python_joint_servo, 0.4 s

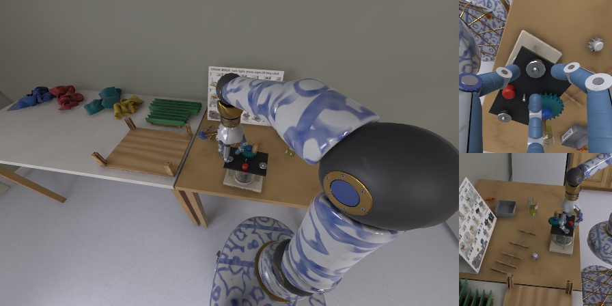R joints -27 3 5 105 0 71 39, 380 199 179, 1 1 -100, 99 -13 0, 44, tips 0 -30 147, 26 15 147, -26 15 147. Torso joints 405. Base. Camera 16 159 624, 63 7 -77, 11 -99 0
arm.servo_j([-0.467, 0.059, 0.088, 1.838, 0.003, 1.235, 0.682])
arm.gripper.move(0.044)
arm.move_thumb(0.000, -0.030, 0.147)
arm.move_index(0.026, 0.015, 0.147)
arm.move_middle(-0.026, 0.015, 0.147)
torso.move(0.405)
base.move(0.000, 0.000, 0.000)

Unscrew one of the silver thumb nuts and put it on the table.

arm.servo_j([-0.472, 0.068, 0.084, 1.860, 0.000, 1.205, 0.822])
arm.gripper.move(0.031)
arm.move_thumb(0.000, -0.023, 0.145)
arm.move_index(0.017, 0.010, 0.144)
arm.move_middle(-0.017, 0.010, 0.144)
